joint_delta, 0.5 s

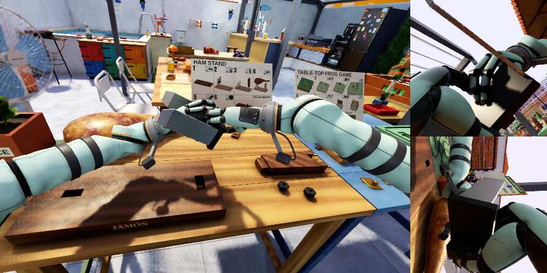R joints 76 80 -35 111 108 -35 -36, 629 -164 192, 72 26 -64, 5 91 42, 31, tips 16 15 104, 16 59 105, 2 59 105. L joints 106 30 -80 55 20 58 47, 642 -145 190, -2 -96 -29, -1 29 -96, 76, tips 13 5 105, 18 -84 105, 4 -84 105. Torso joints 92. Base. Head -15 13. Camera 277 -26 402, 80 -25 -54, -24 -97 9

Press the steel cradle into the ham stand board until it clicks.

R499501501501501502500485t503546477i501471487m501485494 L500495501497501496499501t500500500i500500500m500500500 B500500500
